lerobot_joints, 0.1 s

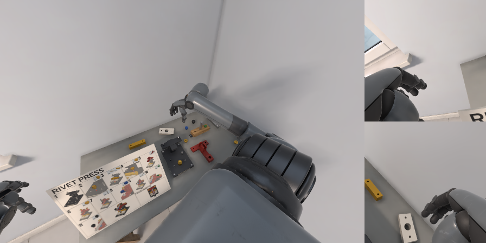R joints -11 52 10 122 52 -69 17, 491 -398 1045, -2 12 -99, 100 4 -2, 72, tips 17 2 124, 28 90 125, 6 90 125, -16 91 121. L joints 13 51 -23 122 25 -80 53, 557 267 1057, 1 -1 -100, -98 -18 0, 96, tips 17 13 122, 29 -106 123, 6 -107 125, -18 -107 121. Torso joints 792. Base. Head -44 47. Camera 107 -56 1547, 49 -48 -73, -70 -71 0
{"right_j1.pos": -11.4, "right_j2.pos": 51.6, "right_j3.pos": 9.5, "right_j4.pos": 121.8, "right_j5.pos": 52.2, "right_j6.pos": -69.1, "right_j7.pos": 17.0, "right_grip.pos": 75, "right_thumb_x.pos": 16.6, "right_thumb_y.pos": 2.3, "right_thumb_z.pos": 123.5, "right_index_x.pos": 27.5, "right_index_y.pos": 90.3, "right_index_z.pos": 125.0, "right_middle_x.pos": 5.6, "right_middle_y.pos": 90.4, "right_middle_z.pos": 124.9, "right_ring_x.pos": -16.5, "right_ring_y.pos": 90.6, "right_ring_z.pos": 121.3, "left_j1.pos": 13.4, "left_j2.pos": 51.4, "left_j3.pos": -23.1, "left_j4.pos": 121.7, "left_j5.pos": 25.2, "left_j6.pos": -80.4, "left_j7.pos": 53.4, "left_grip.pos": 100, "left_thumb_x.pos": 16.9, "left_thumb_y.pos": 12.7, "left_thumb_z.pos": 121.9, "left_index_x.pos": 29.1, "left_index_y.pos": -106.0, "left_index_z.pos": 123.5, "left_middle_x.pos": 5.6, "left_middle_y.pos": -107.0, "left_middle_z.pos": 124.6, "left_ring_x.pos": -18.0, "left_ring_y.pos": -107.0, "left_ring_z.pos": 121.0, "t1.pos": 791.8, "forward.pos": 0.0, "left.pos": 0.0, "turn_left.pos": 0.0, "pan.pos": -44.4, "tilt.pos": 46.6}

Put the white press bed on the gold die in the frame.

{"right_j1.pos": -3.0, "right_j2.pos": 49.4, "right_j3.pos": 3.6, "right_j4.pos": 115.3, "right_j5.pos": 43.7, "right_j6.pos": -69.5, "right_j7.pos": 26.4, "right_grip.pos": 74, "right_thumb_x.pos": 16.7, "right_thumb_y.pos": 2.4, "right_thumb_z.pos": 123.5, "right_index_x.pos": 27.1, "right_index_y.pos": 90.5, "right_index_z.pos": 124.9, "right_middle_x.pos": 5.6, "right_middle_y.pos": 90.6, "right_middle_z.pos": 124.9, "right_ring_x.pos": -16.2, "right_ring_y.pos": 90.8, "right_ring_z.pos": 121.2, "left_j1.pos": 13.4, "left_j2.pos": 51.3, "left_j3.pos": -23.1, "left_j4.pos": 121.7, "left_j5.pos": 25.3, "left_j6.pos": -80.3, "left_j7.pos": 53.4, "left_grip.pos": 100, "left_thumb_x.pos": 16.9, "left_thumb_y.pos": 12.6, "left_thumb_z.pos": 122.0, "left_index_x.pos": 29.1, "left_index_y.pos": -106.0, "left_index_z.pos": 123.5, "left_middle_x.pos": 5.6, "left_middle_y.pos": -106.9, "left_middle_z.pos": 124.6, "left_ring_x.pos": -18.0, "left_ring_y.pos": -107.0, "left_ring_z.pos": 121.0, "t1.pos": 792.1, "forward.pos": 0.0, "left.pos": 0.0, "turn_left.pos": 0.0, "pan.pos": -44.4, "tilt.pos": 46.6}
